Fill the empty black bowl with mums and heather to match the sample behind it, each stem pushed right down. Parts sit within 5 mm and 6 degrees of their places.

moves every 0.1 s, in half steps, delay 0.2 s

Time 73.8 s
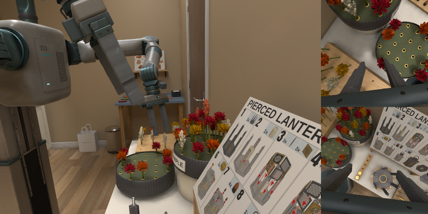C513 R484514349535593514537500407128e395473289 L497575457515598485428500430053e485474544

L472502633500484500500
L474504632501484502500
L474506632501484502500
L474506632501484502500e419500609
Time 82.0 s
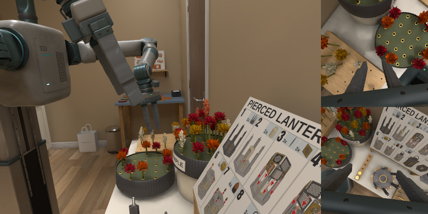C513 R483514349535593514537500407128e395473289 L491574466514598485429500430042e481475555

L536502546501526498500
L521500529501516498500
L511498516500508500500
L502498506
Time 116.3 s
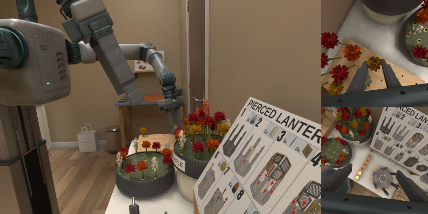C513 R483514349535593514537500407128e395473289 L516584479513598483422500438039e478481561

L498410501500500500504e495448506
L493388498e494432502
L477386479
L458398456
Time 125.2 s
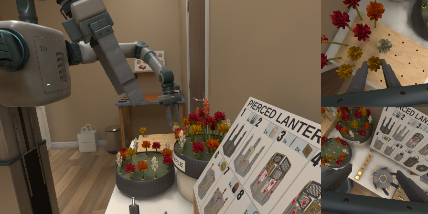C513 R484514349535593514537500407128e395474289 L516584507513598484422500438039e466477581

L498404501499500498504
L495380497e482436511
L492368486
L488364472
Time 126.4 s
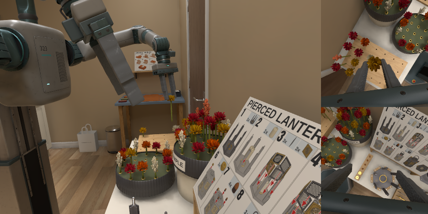C513 R483514349535593514537500407128e395473289 L510543487513598484422501438039e468453573

L457506367
L457506367e547494374
L458510369e541500369
L458518370500502500500e536502371
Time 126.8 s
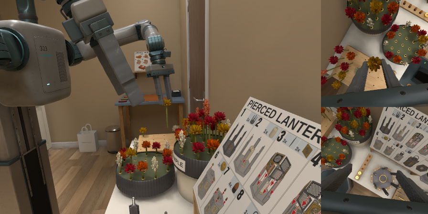C513 R484514349535593514537500407128e395473289 L503544464513598484422501438039e477450553

L460534374e533520370
L463550380e528532375
L466564389e524546381
L470570403e518552391
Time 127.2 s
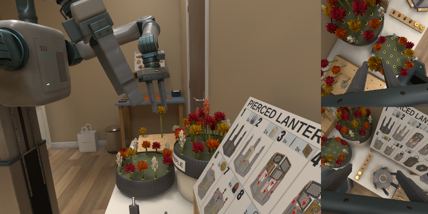C513 R483514349535593514537500407128e395473289 L497547441513598485421501438039e484450531

L473562422e512546413
L479548442
L486528467
hold
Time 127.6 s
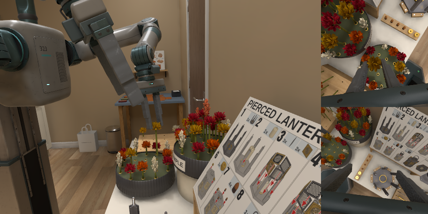C513 R484514349535593514537500407128e395473289 L492558424513598485421501439039e487457512

L497502497
hold
hold
hold
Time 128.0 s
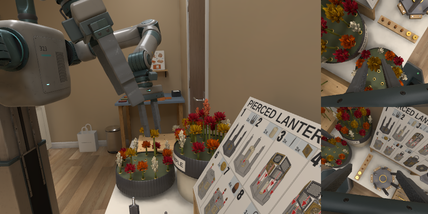C513 R483514349535593514537500407128e396473289 L490562419513598484421501439039e487460507

L499516502
L499534502
L499544502
L499542502
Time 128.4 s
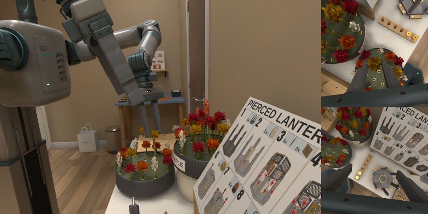C513 R483514349535593514537500407128e395473289 L491564419513598484421501439039e488461507

L497550503
L496558501e504540484
L496556501
L498546501
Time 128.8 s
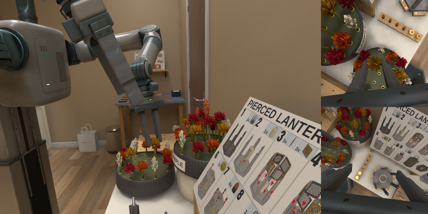C513 R484514349535593514537500407128e395473289 L491572419513598484421500439039e488466506

L499528502
hold
hold
hold
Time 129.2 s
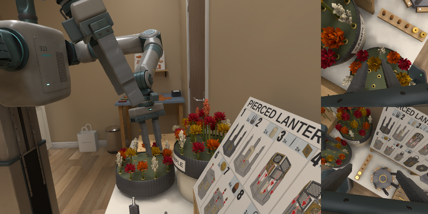C513 R484514349535593514537500407128e395473289 L491579419513598484421501439039e489472504

L499502502
hold
L499502502500500500511
hold
hold
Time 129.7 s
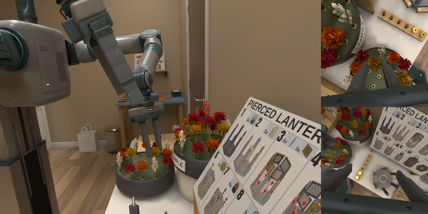C513 R483514349535593514537500407128e395473289 L491579419513598484421501439044e489472504

hold
L497482505
L500456508
L507430525
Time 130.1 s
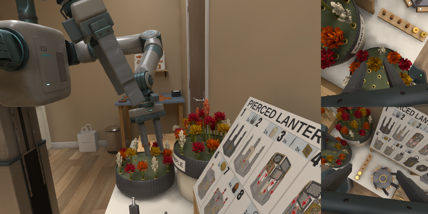C513 R484514349535593514537500407128e396473289 L491580419513598484421501439050e489473504

L521414550e495438562
L533422580e493442585
L545442606e491458607
L551464620500500500504e489476620
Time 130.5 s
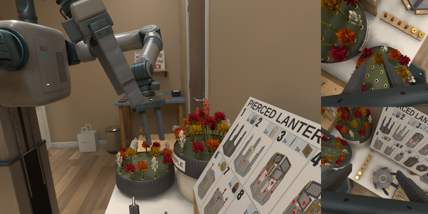C513 R483514349535593514537500407128e395473289 L492571422513598484421501439050e488466509

L556476629e484488623
L557482631e479492621
L557482631501498502500e474496618
L556480629e470496611
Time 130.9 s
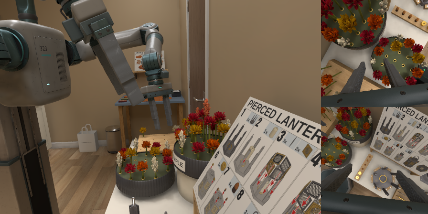C513 R484514349535593514537500407128e395473289 L502562443514598483421501439054e486460529

L556480629e465496608
L557482631e462504605
L557482631e459504597
L557482631e458506591
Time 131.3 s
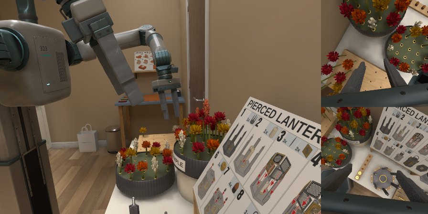C513 R483514349535593514537500407128e395473289 L511560462513598483421500438054e481459549

L557482631e457506583
L556484629e460514576
L555490624e463512565
L549494611
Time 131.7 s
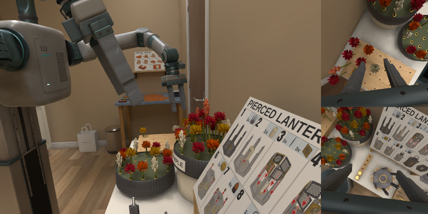C513 R484514349535593514537500407128e395473289 L522557487513598483421500438054e474459565

L539496591
L527498563
L512498534
hold
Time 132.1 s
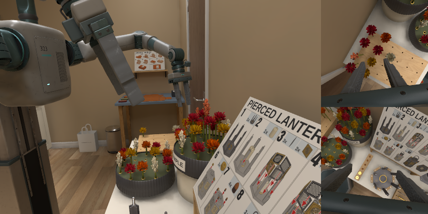C513 R483514349535593514537500407128e395473289 L530556505513598483421500438054e468462575

hold
hold
hold
L499532502
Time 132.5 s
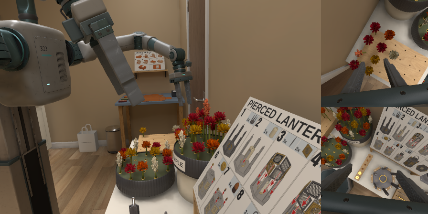C513 R483514349535593514537500407128e395473289 L531556507513598484421500438054e467462577

L501564502
L499592502e520546484
L500598500e518548484
L498598501e516550485
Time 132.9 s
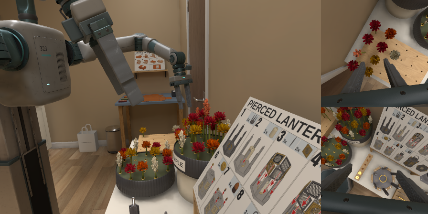C513 R483514349535593514537500407128e395473289 L531560508513598484421500438054e467465577

L498596501e518556482
L499576502e513542486
L499554502
L496530501
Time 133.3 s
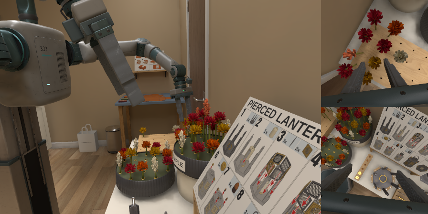C513 R484514349535593514537500407128e395474289 L532577507512598484421500438054e470473574

hold
hold
L498498501499500498480
hold
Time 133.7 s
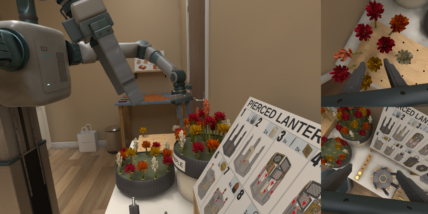C513 R484514349535593514537500407128e395474289 L531584508513598484422500438054e471477573

hold
hold
L498494501
L498472501500500500493
L498442501
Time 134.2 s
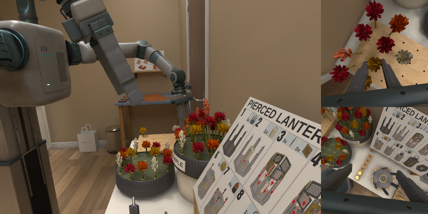C513 R483514349535593514537500407128e395474289 L531584507513598484422500438039e471477573

L496406501500500500504
L493382498e485440513
L480372487e482432511
L466374470e486428502
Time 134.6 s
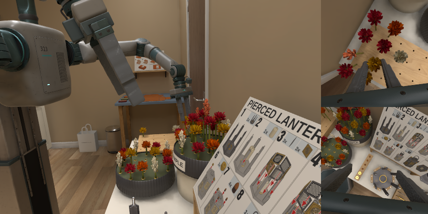C513 R484514349535593514537500407128e395474289 L531574507513598484422501438039e470473575

L452382456e489434497
L442392444e493438490
L428418429e499446482
L416444418e508454471
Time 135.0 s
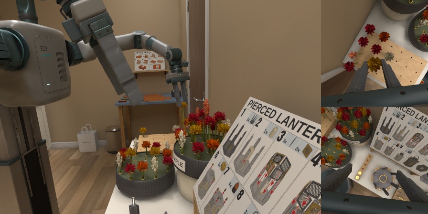C513 R483514349535593514537500407128e395473289 L526553502514598484422501438039e467461577

L407474410e517466460
L404492407e525472449
L401504404
L401508404
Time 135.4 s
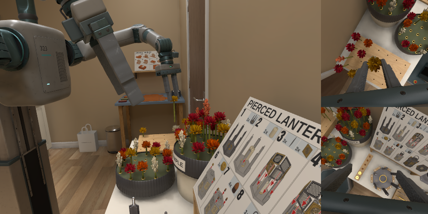C513 R483514349535593514537500407128e395473289 L513544488514598484422501438039e467452573

L401508404
L402508406
L401508404e538484408
L401510404
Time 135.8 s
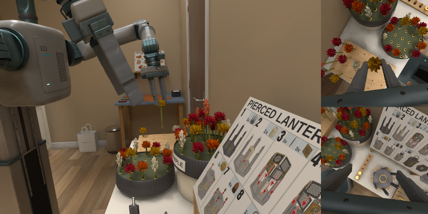C513 R484514349535593514537500407128e395473289 L496546471514598484422501438039e473449562

L402516406
L405526409498502501500
L417548420
L431568435
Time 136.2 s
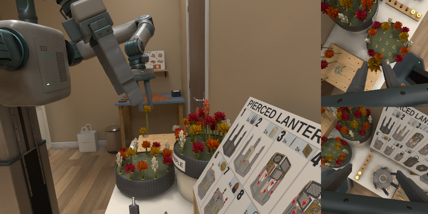C513 R483514349535593514537500407128e395473289 L480548455514598484422501438039e479446545

L449570452e529554419
L463560467
L478536481
hold
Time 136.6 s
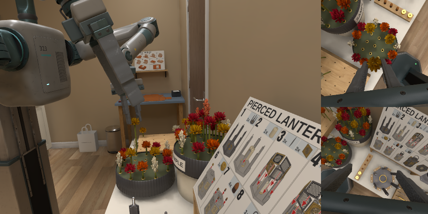C513 R484514349535593514537500407128e395473289 L470559444513598484421501438039e485453527

hold
hold
hold
hold
hold
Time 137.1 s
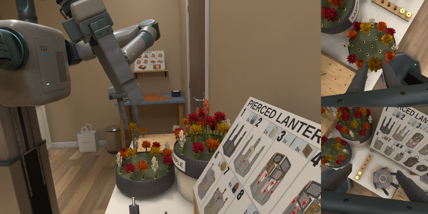C513 R483514349535593514537500407128e395473289 L468562442513598483421500439039e487457523

hold
L497500505
hold
hold
L499498502
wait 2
L499516502
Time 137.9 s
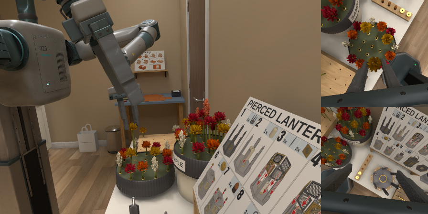C513 R483514349535593514537500407128e395473289 L468562442513598483421500439039e487457523

L499534502
L497544503
L499542502
L499548502
L499556502e507546490
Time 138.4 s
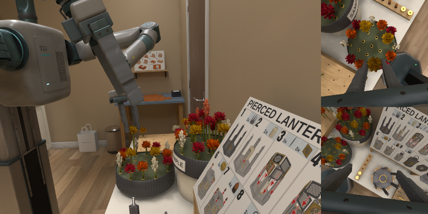C513 R483514349535593514537500407128e395473289 L468567442513598484421500439039e487461523

L497558503
L499548502
L499530502
hold
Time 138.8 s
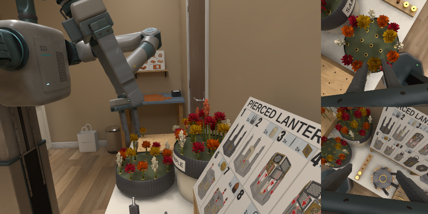C513 R483514349535593514537500407128e395473289 L468576442513598483421500439039e489468521

hold
hold
hold
hold
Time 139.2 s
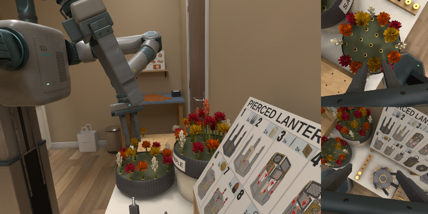C513 R483514349535593514537500407128e395473289 L468579442513598483421500439039e489472521

L497502503500500500511
hold
L498500501
hold
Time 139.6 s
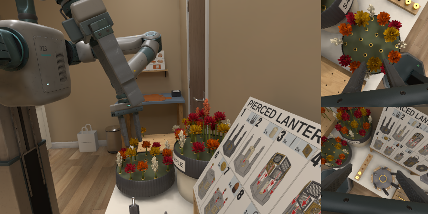C513 R484514349535593514537500407128e395473289 L468580442513598483421500438050e489472521

L499482502
L500458506
L511434518
L526418538
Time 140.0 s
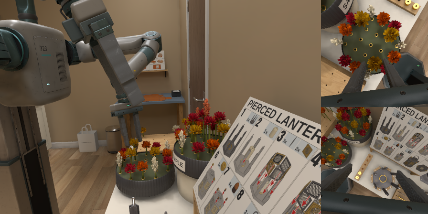C513 R484514349535593514537500407128e395473289 L468579442513598483421500439050e489472521

L545424562e476422582
L562444584
L572466598500500500504
L578478604
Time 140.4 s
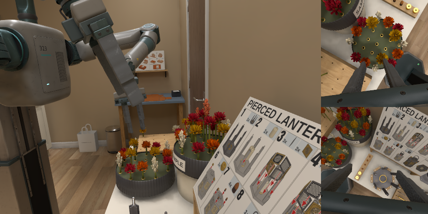C513 R483514349535593514537500407128e395473289 L473566449514598483421501439050e487461529

L581484606
L581484606500498500500
L581484606e455488596
L581484606e453506597
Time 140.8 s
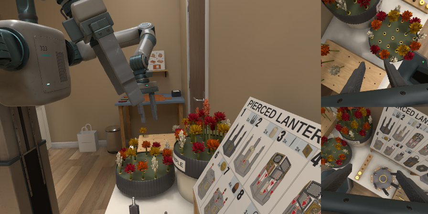C513 R484514349535593514537500407128e395473289 L487563466513598483421500439054e480456549

L581484606e453524597
L581486608
L581484608
L579486608
